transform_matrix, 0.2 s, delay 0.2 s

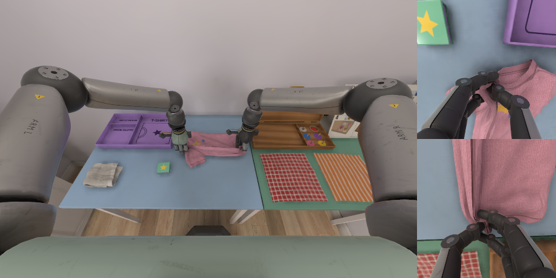R 571 -182 819, 1 1 -100, 100 4 2, 2, tips 0 -10 144, 23 -6 143, 0 9 148, -23 -13 140. L 555 134 820, -1 0 -100, 100 -1 -1, 1, tips 0 7 144, 23 12 141, 0 -11 149, -23 2 143. Base. Head 0 52. Camera 133 -1 1443, 62 0 -79, 0 -100 0
right matrix: -0.039 0.999 0.015 0.571 0.999 0.039 0.011 -0.182 0.010 0.015 -1.000 0.819; gripper: 0.002; thumb: 0.000 -0.010 0.144; index: 0.023 -0.006 0.143; middle: 0.000 0.009 0.148; ring: -0.023 -0.013 0.140
left matrix: 0.008 1.000 -0.009 0.555 1.000 -0.008 0.004 0.134 0.003 -0.009 -1.000 0.820; gripper: 0.001; thumb: 0.000 0.007 0.144; index: 0.023 0.012 0.141; middle: 0.000 -0.011 0.149; ring: -0.023 0.002 0.143
base: 0.000 0.000 0.000
head: -0.001 0.901

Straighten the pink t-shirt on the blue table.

right matrix: -0.055 0.998 0.008 0.569 0.998 0.055 0.002 -0.182 0.001 0.008 -1.000 0.891; gripper: 0.000; thumb: 0.000 0.012 0.130; index: 0.023 -0.012 0.140; middle: 0.000 -0.010 0.140; ring: -0.023 -0.012 0.140
left matrix: 0.009 1.000 0.010 0.556 1.000 -0.009 0.003 0.137 0.003 0.010 -1.000 0.891; gripper: 0.000; thumb: 0.000 -0.015 0.130; index: 0.023 0.013 0.139; middle: 0.000 0.009 0.140; ring: -0.023 0.008 0.141
